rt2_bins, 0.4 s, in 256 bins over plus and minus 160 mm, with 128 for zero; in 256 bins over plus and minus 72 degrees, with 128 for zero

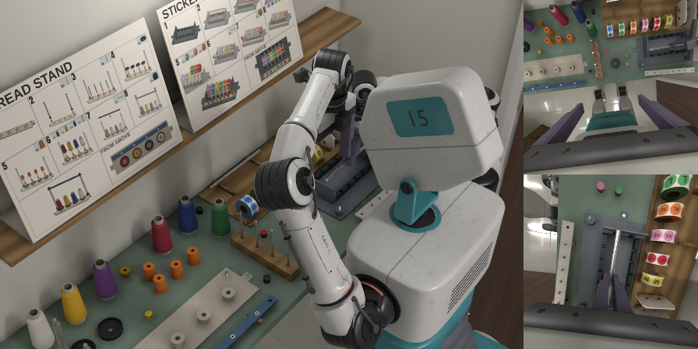R 449 -347 79, 11 0 -99, 99 -1 11, 9. L 304 -26 345, 0 0 -100, 0 -100 0, 128. Base. Camera -378 977 1382, 49 -57 -66, -77 -64 -2

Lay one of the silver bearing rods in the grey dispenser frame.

0 129 129 104 129 129 128 255 128 128 128 128 128 128 0 128 128 128
